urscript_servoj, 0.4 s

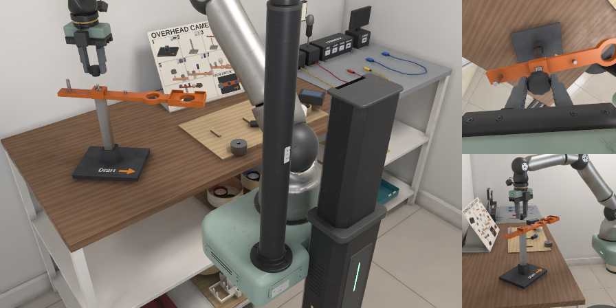R joints -5 34 27 67 -15 83 -100, 593 216 324, 0 0 -100, -75 -66 1, 36. Torso joints 492. Base. Camera -552 616 809, 66 -50 -56, -61 -79 -1
servoj([-0.0955, 0.5927, 0.4763, 1.1683, -0.2618, 1.4433, -1.7538])
rq_move(171)
set_torso([0.492])
set_base([0.000, 0.000, 0.0000])

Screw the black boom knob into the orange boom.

servoj([-0.0929, 0.5941, 0.4752, 1.1904, -0.2626, 1.4181, -1.7507])
rq_move(194)
set_base([0.000, 0.000, 0.0001])
